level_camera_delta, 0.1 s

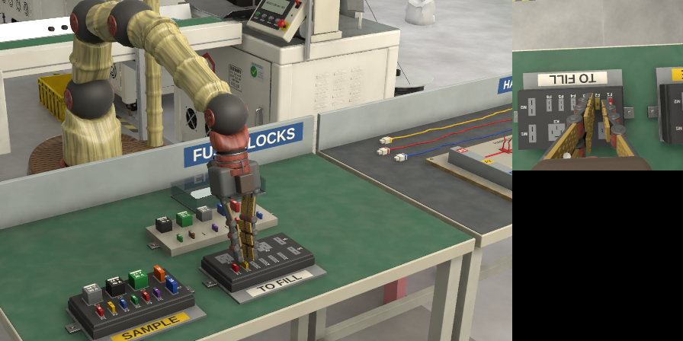R -9 778 1385, 13 97 -20, -83 0 -56, 13. Base. Camera 848, 1 40 92, 100 -2 0

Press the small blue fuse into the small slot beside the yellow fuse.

R503487527499500500504 B500500500
